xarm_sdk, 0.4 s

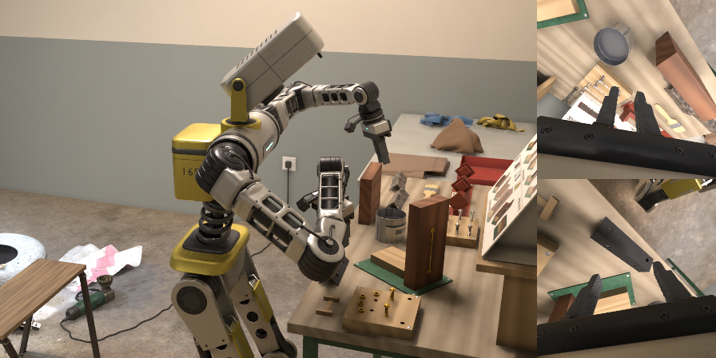R 283 12 943, 3 25 -97, -78 61 14, 74. L 386 362 1051, 30 -1 -95, -43 89 -14, 24. Base. Camera 477 -1584 1667, -21 92 -33, 97 22 0
right.set_servo_cartesian([283.5, 12.3, 942.6, 172.0, 12.3, -129.4])
right.set_gripper_position(574)
left.set_servo_cartesian([385.7, 361.6, 1051.1, -171.6, 15.5, -152.0])
left.set_gripper_position(185)
base.move(0.0, 0.0, 0.0)

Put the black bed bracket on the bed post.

right.set_servo_cartesian([283.9, 26.3, 892.8, 180.0, 1.3, -97.5])
left.set_servo_cartesian([385.6, 361.6, 1050.9, -171.5, 15.4, -152.0])
